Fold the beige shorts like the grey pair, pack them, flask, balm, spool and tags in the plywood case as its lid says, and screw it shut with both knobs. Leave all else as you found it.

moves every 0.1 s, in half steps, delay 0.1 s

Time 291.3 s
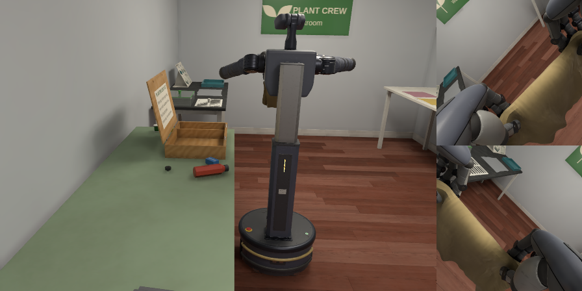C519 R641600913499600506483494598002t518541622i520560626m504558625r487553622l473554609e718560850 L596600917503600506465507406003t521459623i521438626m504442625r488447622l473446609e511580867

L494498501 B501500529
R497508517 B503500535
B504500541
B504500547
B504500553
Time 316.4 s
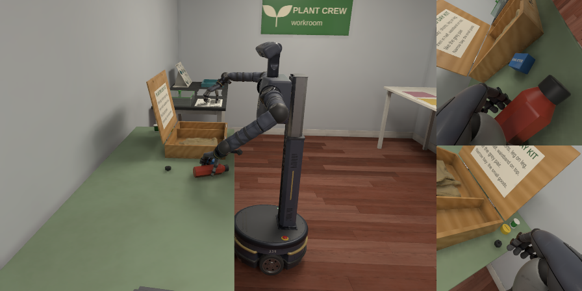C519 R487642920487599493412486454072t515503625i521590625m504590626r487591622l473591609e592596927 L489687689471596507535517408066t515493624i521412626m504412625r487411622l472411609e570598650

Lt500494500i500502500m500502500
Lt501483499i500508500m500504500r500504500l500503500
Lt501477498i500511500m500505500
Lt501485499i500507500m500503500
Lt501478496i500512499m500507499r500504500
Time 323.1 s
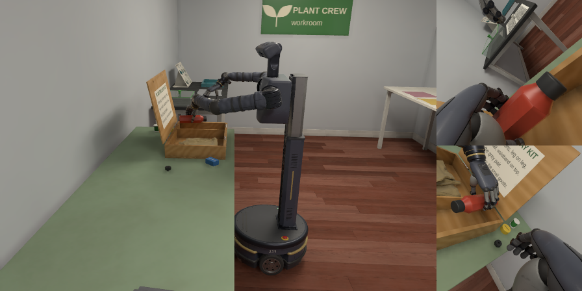C519 R487642920487599493412486454072t515503625i521590625m504590626r487591622l473591609e591596927 L454663862474595514512518402053t515485624i521417625m504417625r488417621l472421609e498616758

L499514503t500469493m501511498r500504500
L500524504
L498528505
L496532506
L498532505
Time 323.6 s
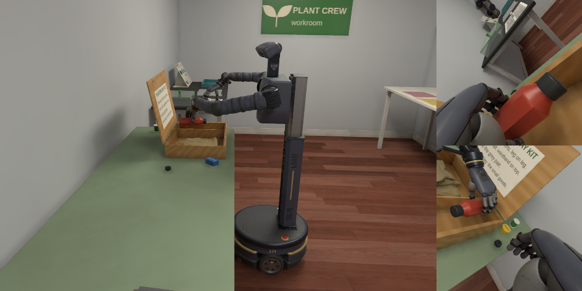C519 R487642920487599493412486454072t515503625i521590625m504590626r487591622l473591609e591596927 L453670863474595514512518402053t515485624i521417625m504416625r488416621l472421609e500620761

L499532503
L500534500
L500534500
L500534500
L500532500
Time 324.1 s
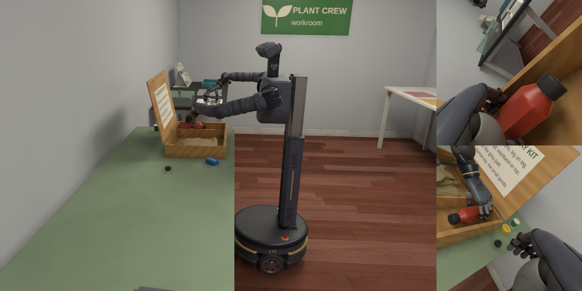C519 R487642920487599493412486454072t515503625i521590625m504590626r487591622l473591609e591596927 L453679864474595514512518402053t515485624i521417625m504416625r488416621l472421609e503625764

L502532499
L502526499
L500518500
L500508500
hold
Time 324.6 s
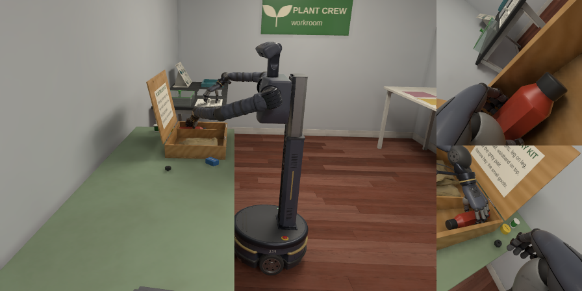C519 R487642920487599493412486454072t515503625i521590625m504590626r487591622l473591609e591596927 L453685864474595514512518402053t515485624i521418625m504417625r488416621l472421609e505628766

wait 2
L499502498t501476496i499513499m500508499r500503500
Lt500492499i500504500m500503500r500501500
Lt500501500i500499500m500499500r500499500l500499500
Lt500502500i500498500m500498500r500498500l500497500
Lt500503500i500497500m500497500r500496500l500496500
Lt500504500i500496500m500496500r500495500l500495500
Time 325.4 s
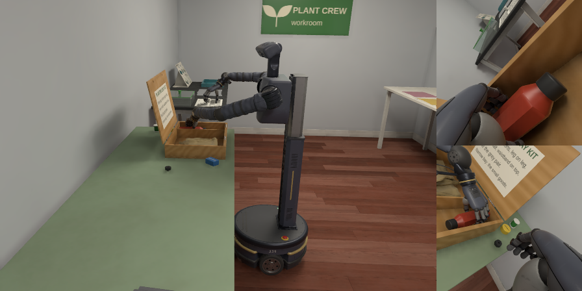C519 R487642920487599493412486454072t515503625i521590625m504590626r487591622l473591609e591596927 L453686864474595514512518402058t515488624i521415626m504414625r487414622l472418609e505628766

Lt500507500i500495500m500495500l501495500
L502498499t500505500i500498500m500497500r500499500
Li500501500m500501500r500502500
Lm500503500l500500501
hold
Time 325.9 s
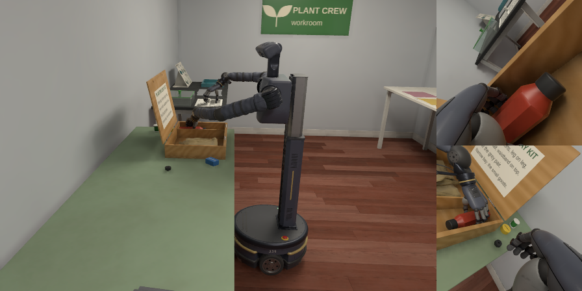C519 R487642920487599493412486454072t515503625i521590625m504590626r487591622l473591609e591596927 L453686864474595514512518402066t515494624i521413626m504412625r487412622l473413609e505628765

Lt500499500l499498500
hold
hold
L500476500
L500452500e482470487
L499440498
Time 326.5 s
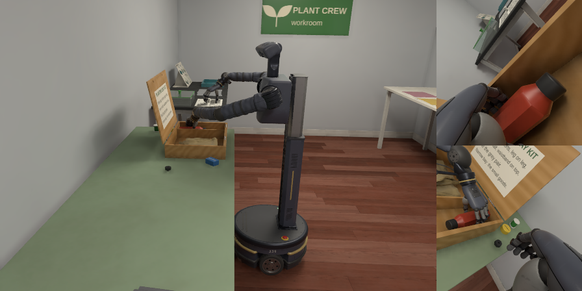C519 R487642920487599493412486454072t515503625i521590625m504590626r487591622l473591609e591596927 L453682864473595514512518402065t515493624i521413626m504413625r487413622l472411609e503625764

L503440496t500501500
L505442493
L508444489499500498500i500499500m500499500r500499500l500499500
L508446485499498498500
L510446484501498497500t500501500
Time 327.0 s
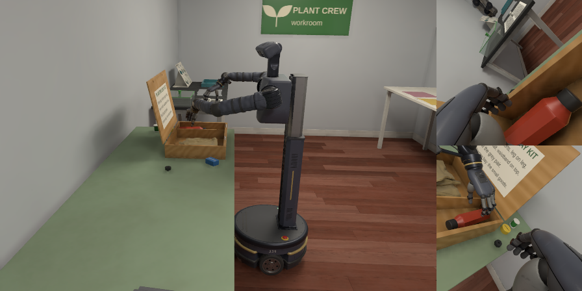C519 R487642920487599493412486454072t515503625i521590625m504590626r487591622l473591609e591596927 L454667862474596514512517402066t515494624i521413626m504413625r487412622l472411609e498618758

L511446481r500499500
L510448484
L506468490499500498500
Le496486497
hold
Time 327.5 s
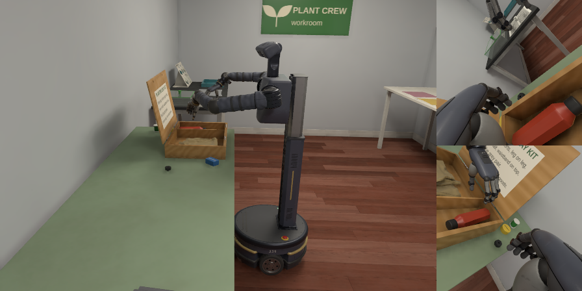C519 R487642920487599493412486454072t515503625i521590625m504590626r487591622l473591609e591596927 L456655858475596514513518402067t515494624i521412626m504412625r487411622l472411609e496613753

hold
L508496471500496500500l500498499
L519492444501494497500t500501500i500499500m500499500r500499500
L522488424500492496500
L524486419499490494500t500502500i500498500m500498500r500499500l500496499
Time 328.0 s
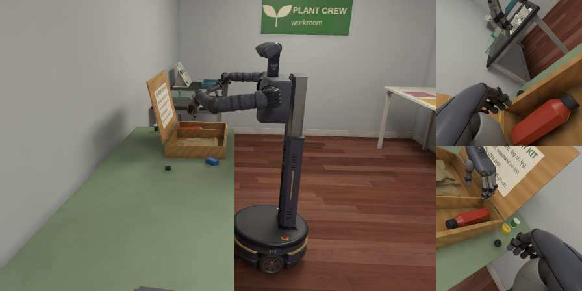C519 R487642920487599493412486454072t515503625i521590625m504590626r487591622l473591609e591596927 L458655851476596513517518403068t515494624i521412626m504412625r487411622l473412610e494612742

L526486413497488495500r500499500
L527488410497488495500r500498500
L527486408497488495500i500499500m500499500l499497499e507490407
L529486402497488495500t501502500i500499500m500499500e511484407
L529486402497488495500
